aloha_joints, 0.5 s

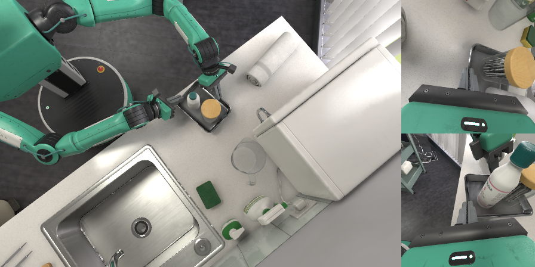R joints 72 -22 -64 59 -108 54 -40, 562 421 51, 6 82 -57, 93 17 33, 2. L joints 39 66 -14 93 -106 79 25, 647 550 52, 59 -15 -80, 16 -94 30, 2. Torso joints 526. Camera 847 305 1162, -11 9 -99, 62 79 0
[0.681, 1.161, -0.251, 1.627, -1.847, 1.385, 0.437, 0.02, 1.258, -0.377, -1.119, 1.036, -1.885, 0.939, -0.705, 0.02, 0.526]

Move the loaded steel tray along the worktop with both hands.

[0.616, 1.182, -0.230, 1.592, -1.844, 1.331, 0.417, 0.00, 1.383, -0.405, -1.348, 0.903, -1.583, 0.772, -0.800, 0.00, 0.527]
